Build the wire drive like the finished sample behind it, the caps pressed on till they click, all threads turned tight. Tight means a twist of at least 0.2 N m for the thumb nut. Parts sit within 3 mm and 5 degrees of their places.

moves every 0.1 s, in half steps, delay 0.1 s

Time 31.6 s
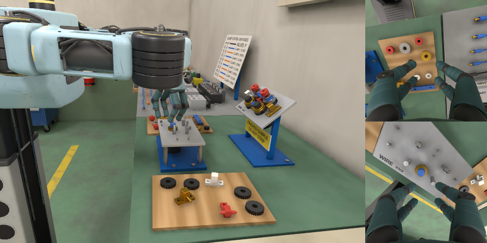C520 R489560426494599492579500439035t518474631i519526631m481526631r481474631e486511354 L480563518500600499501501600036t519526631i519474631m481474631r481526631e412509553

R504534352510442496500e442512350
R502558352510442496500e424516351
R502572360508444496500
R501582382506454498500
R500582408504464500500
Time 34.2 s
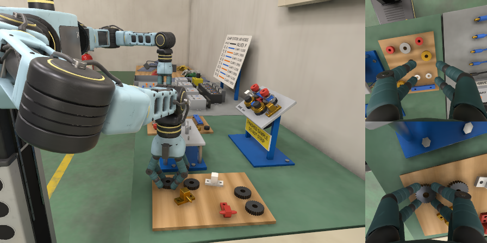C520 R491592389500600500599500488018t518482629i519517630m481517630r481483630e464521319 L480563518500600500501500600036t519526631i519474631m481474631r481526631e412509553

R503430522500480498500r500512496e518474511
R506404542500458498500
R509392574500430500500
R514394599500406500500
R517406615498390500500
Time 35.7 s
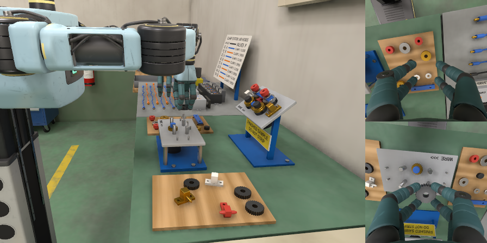C520 R501558449499600499473500596018t519482629i519517630m481517630r481483630e487508373 L480563518500600500501500600036t519526631i519474631m481474631r481526631e412509553

hold
hold
R498500496502500498500
hold
hold
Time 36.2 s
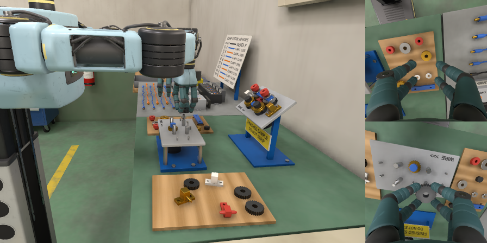C520 R501560450500600500468500595018t519482629i519517630m481517630r481483630e487509374 L480563518500600500501500600036t519526631i519474631m481474631r481526631e412509553

hold
R498502498
R498504496
R498508496
R498510496
R498512498
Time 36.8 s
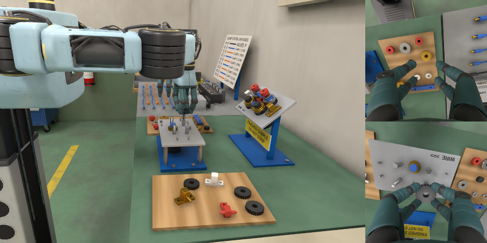C520 R501561450500600501468500595018t519482629i519517630m481517630r481483630e487510374 L480563518500600500501500600036t519526631i519474631m481474631r481526631e412509553

R498512498
R496512498
R498512498
R498512498
R498510498
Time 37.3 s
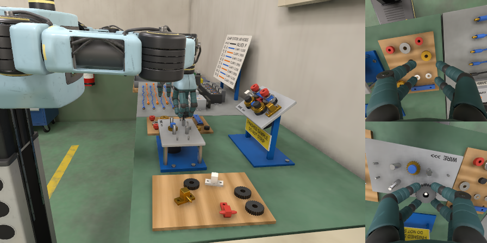C520 R501565450500600500468500595018t519482629i519517630m481517630r481483630e487511374 L480563518500600500501500600036t519526631i519474631m481474631r481526631e412509553

R498510498
R498510498
R498512496
R498512496
R498512498
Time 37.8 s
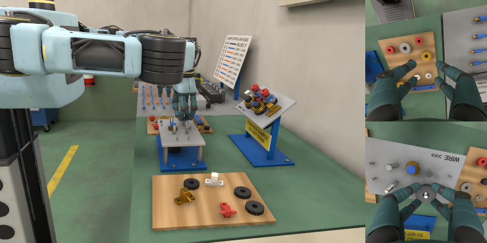C520 R501567450500600500468500595018t519482629i519517630m481517630r481483630e487513374 L480563518500600500501500600036t519526631i519474631m481474631r481526631e412509553

R498512498
R498512498
R498512498
R498510498
R498510498
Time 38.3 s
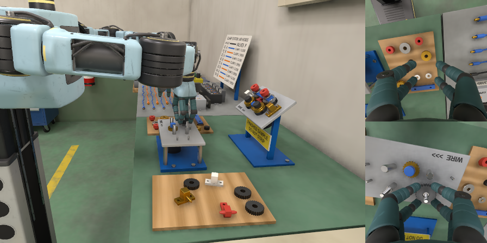C520 R501570450500600501468500595018t519482629i519517630m481517630r481483630e487514374 L480563518500600500501500600036t519526631i519474631m481474631r481526631e412509553

R498512496
R498512498
R498512498
R498510498
hold
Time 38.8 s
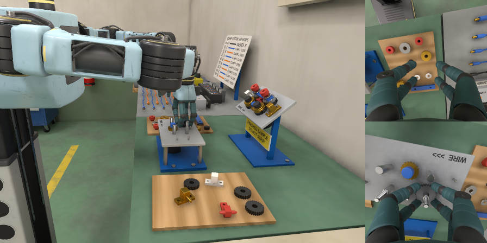C520 R501573450500600500468500595018t519482629i519517630m481517630r481483630e487516374 L480563518500600500501500600036t519526631i519474631m481474631r481526631e412509553

hold
R498504498
R498498498
hold
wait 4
Ri501490497m501489496r501512496
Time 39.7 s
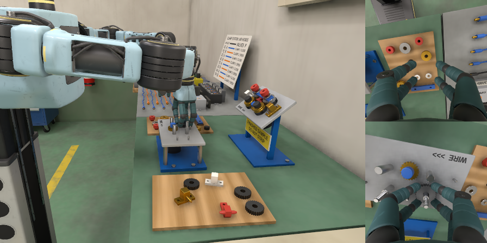C520 R501573450500600500468500595018t519482629i519517630m481517630r481483630e487516374 L480563518500600500501500600036t519526631i519474631m481474631r481526631e412509553

R498500498t500503499i501495498m501495498r501506498
Rt500499500i500501500m500501500r500499500
Rt500497500i500502500m500502500r500497500
Rt500497500i500503500m500503500r500497500
hold
Rt500499500
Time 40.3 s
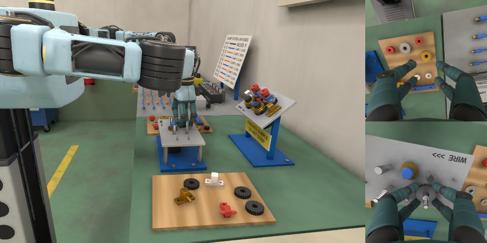C520 R501573450500600501468500595025t519479629i519520630m481520630r481480630e487516374 L480563518500600500501500600036t519526631i519474631m481474631r481526631e412509553

R498490496r500498500
R498476496m500501500
R498450490500502500500t500499500i500502500m500502500r500497500
R499424480500504500500t500498501i500503501m500504501r500497501
R502418456500510500500t500497501i500504501m500504501r500497501
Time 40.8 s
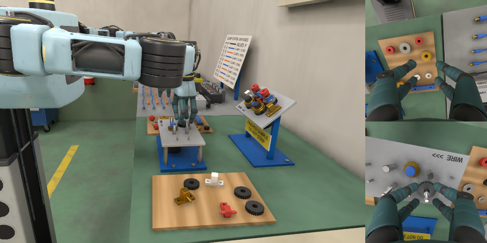C520 R501568449500600501469500595027t519478630i519521630m481521630r481478630e487514374 L480563518500600500501500600036t519526631i519474631m481474631r481526631e412509553

R505428424500516500500t500497501m500504501r500497501
R508460388498524502500i500503500
R512494360498532502500t500498500i500502500e483496375
R512526346498536502500r500499500
R512550342498536502500t500499500
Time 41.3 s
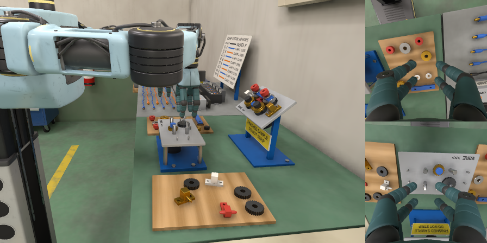C520 R504558425501600501487499599035t519474631i519525631m481525631r481475631e485510351 L480563518500600500501500600036t519526631i519474631m481474631r481526631e412509553

R512568346498534502500r500499500
R510580352498534502500
R509586366498530502500
R507586384498526502500
R505574416498520500500
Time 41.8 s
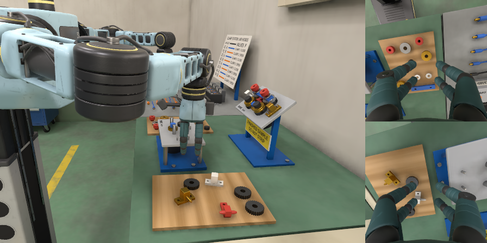C520 R506575395500600501511499599035t519474631i519526631m481525631r481474631e472517326 L480563518500600500501500600036t519526631i519474631m481474631r481526631e412509554

R502556448498512500500
R501534474e490502490
R498516490
hold
hold
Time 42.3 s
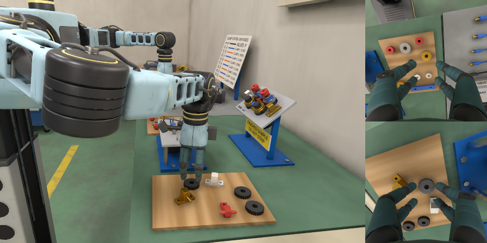C520 R507583388500600500516500599035t519474631i519526631m481525631r481474631e468518323 L480563518500600500501500600036t519526631i519474631m481474631r481526631e412509553

R498500500
R498508500500502500500
R500516500
R500532500
R500542500
R498542500500500498500
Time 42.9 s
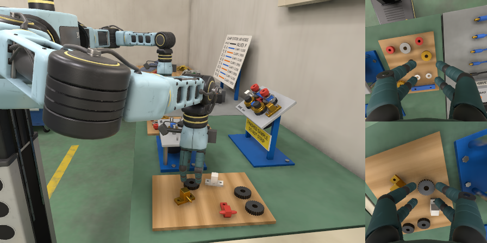C520 R507587388499600500517500599035t519474631i519526631m481525631r481474631e469520323 L480563518500600500501500600036t519526631i519474631m481474631r481526631e412509553

R498530500t500505500i500495500m500494500r500506500
R498516500t500511500i500489500m500489500r500512500
R498506500t500511500
Rt500501500i500496499m500494499r500504499
Rt500502498i500492496m500490496r500508496
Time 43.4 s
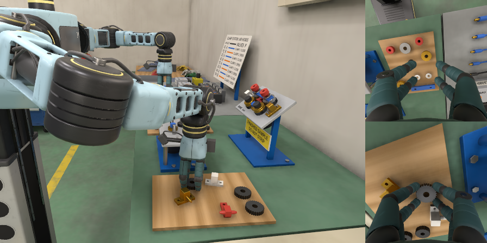C520 R507592389501600500517500599020t519483631i519519631m481520632r481482632e469521324 L480563518500600500501500600036t519526631i519474631m481474631r481526631e412509553

Rt500506496i500486494m500484493r500514493
R498502496i500488495m500486494r500513494
R498486498m500488496r500512496
R498462500m500489496
R497424514
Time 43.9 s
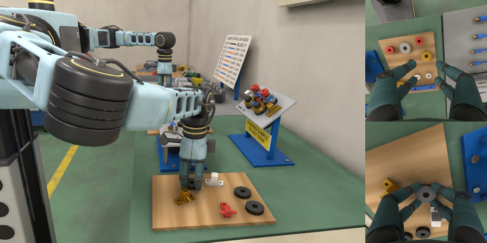C520 R507591388500600500517500599018t519483629i519517629m481517630r481483630e469520324 L480563518500600500501500600036t519526631i519474631m481474631r481526631e412509553

R495394534
R491380568500498500500
R490378602500496502500e557462570
R491392632500494502500e570460601
R490410648500494500500
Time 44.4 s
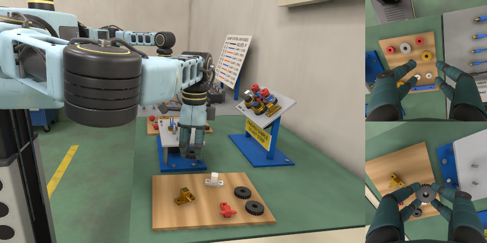C520 R506571398501600500516500599018t519483629i519517629m481517630r481483630e474515329 L480563517500600500501500600036t519526631i519474631m481474631r481526631e412509553

R488440648500494500500
R487466636502494500500
R488494600
R492512562
R497514526
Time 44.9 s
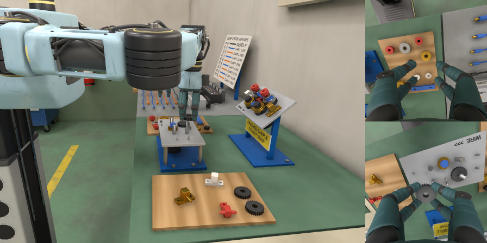C520 R504559430499600499512501599018t519483629i519517629m481517630r481483630e486511357 L480563518500600500501500600036t519526631i519474631m481474631r481526631e412509553

R498508506
hold
hold
hold
hold
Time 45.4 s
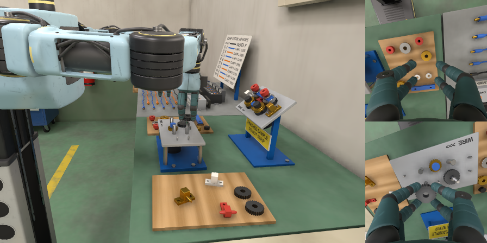C520 R504560432500600500512500599018t519483629i519517629m481517630r481483630e486511358 L480563518500600500501500600036t519526631i519474631m481474631r481526631e412509553

hold
R500498496
hold
R498498496
R498500496
hold
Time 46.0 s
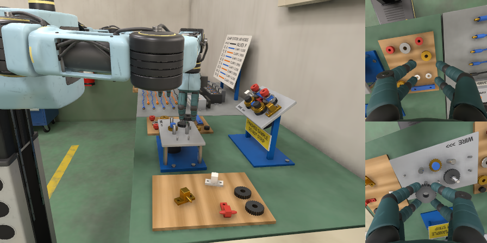C520 R504560432500600500512500599018t519483629i519517629m481517630r481483630e486511357 L480563518500600500501500600036t519526631i519474631m481474631r481526631e412509554

hold
R498498498
R496500498
R496502498
R494506498
R496508498
R496510498
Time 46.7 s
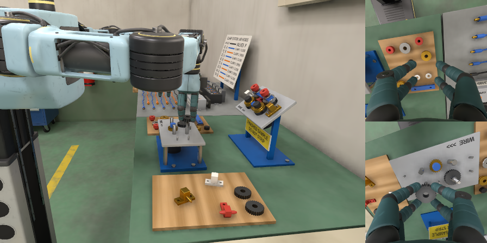C520 R504561432500600500512500599018t519483629i519517629m481517630r481483630e486512357 L480563518500600500501500600036t519526631i519474631m481474631r481526631e412509554

R498512498
R498512498
R498512498
R498510498
R498510498i501489496m501489496r501512495
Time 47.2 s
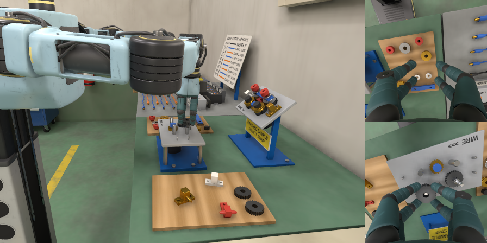C520 R504564432500600500512500599018t519483629i519517629m481517630r481483630e486513357 L480563518500600500501500600036t519526631i519474631m481474631r481526631e412509554

R498510496
R498512496
R498512498
R498512498
R498510498
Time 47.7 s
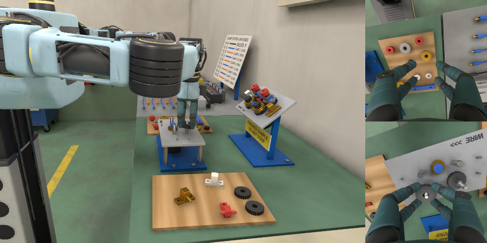C520 R504567432500600500512500599018t519483629i519517629m481517630r481483630e486515357 L480563518500600500501500600036t519526631i519474631m481474631r481526631e412509554

R498510498
R498510498
R498512498
R498512498
R498512498
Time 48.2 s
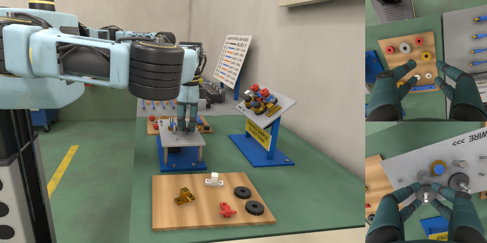C520 R504570432500600500512500599018t519483629i519517629m481517630r481483630e486516357 L480563518500600500501500600036t519526631i519474631m481474631r481526631e412509554

R498510496
R498510496
R498510498e500496500
R498512498t499505499i501489496m501489496r501512495e500500502
R498510498e500500502
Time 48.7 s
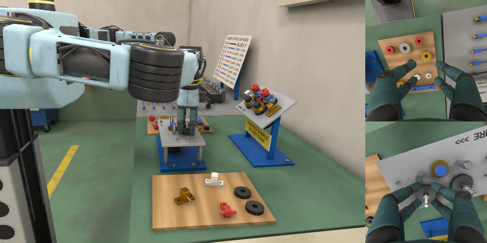C520 R504573432500600500512500599018t519483629i519517629m481517630r481483630e486516357 L480563518500600500501500600036t519526631i519474631m481474631r481526631e412509554

hold
Ri501489497m501490497r501512496
Ri501489496m501490497r501512496
R500500498
R498500498
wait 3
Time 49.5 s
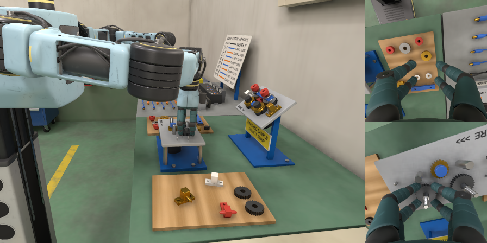C520 R504573432500600500512500599019t519482630i519517630m481517630r481483630e486516357 L480563518500600500501500600036t519526631i519474631m481474631r481526631e412509553

hold
Rt500504499i501491497m501492498r501510497
R498500496t500502500i500497499m500497499r500504499
Rt500499500i500501500m500501500r500499500
Rt500497500i500503500m500503500r500497500
Rm500503500r500497500
hold
R498500498t500498500i500501500
hold
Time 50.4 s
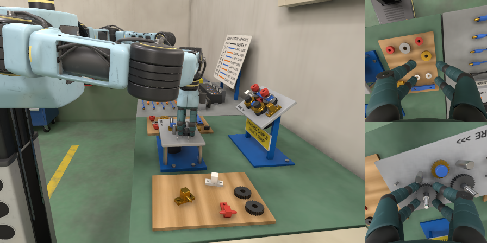C520 R504573432500600500512500599024t519479630i519520630m481520630r481480630e486516357 L480563518500600500501500600036t519526631i519474631m481474631r481526631e412509553

R498498498r500498500
R498486498
R498470498t500501500m500501500
R500440494500498500500i500501500m500502500
R504418490t500497501i500504501m500504501r500497501
R519420469500494500500m500504501r500497501
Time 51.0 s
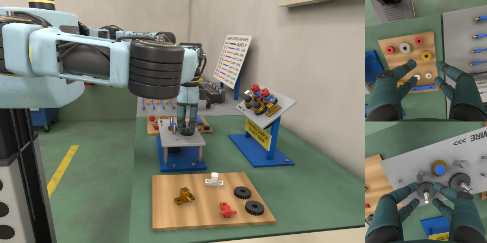C520 R504566431500600500511500599026t519479630i519521630m481521630r481478630e486513356 L480563518500600500501500600036t519526631i519474631m481474631r481526631e412509554

R536440443500490500500t500496501i500504501m500504501r500497501
R560478408498484500500r500498501
R575510383498480500500e479498429
R585542369498478500500i500501500r500499500
R585558369500476500500i500501500r500499500
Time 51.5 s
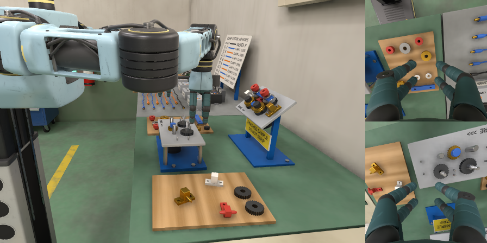C520 R515559415500600500501500600034t519475631i519525631m481525631r481475631e482511344 L480563518500600500501500600036t519526631i519474631m481474631r481526631e412509553

R585572371500476498500
R581580375498478498500
R575580385498480498500
R564576398498482498500e490522488
R547562426498486498500e494516496
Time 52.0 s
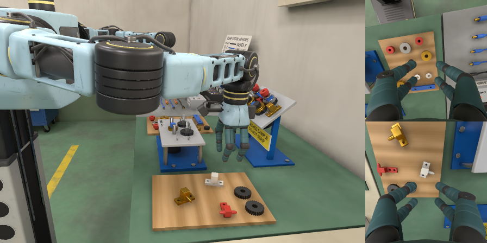C520 R534575388499600500484500599035t519474631i519526631m481526631r481474631e478517335 L480563518500600500501500600036t519526631i519474631m481474631r481526631e412509554

R530546451e502510504
R513528476498496498500
R504512492
hold
hold
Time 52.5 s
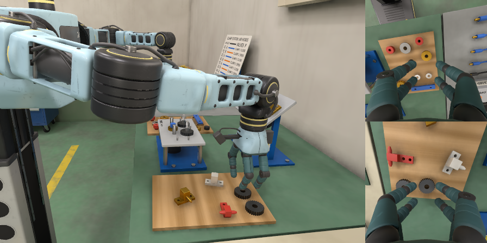C520 R539583380500600500479500598035t519474631i519526631m481526631r481474631e478518335 L480563518500600500501500600036t519526631i519474631m481474631r481526631e412509554

hold
hold
hold
R498500502
hold
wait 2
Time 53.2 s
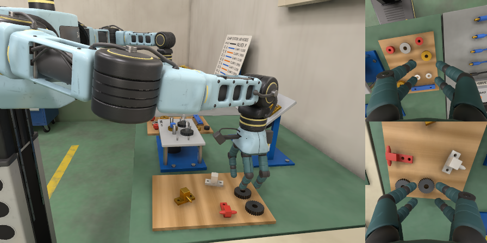C520 R539583380500600499479501598035t519474631i519526631m481526631r481474631e478518336 L480563518500600500501500600036t519526631i519474631m481474631r481526631e412509554

R498506498
R498516500502500500500
R498532500
R498544500
R498542500
R498532500t500506500i500494500m500494500r500506500
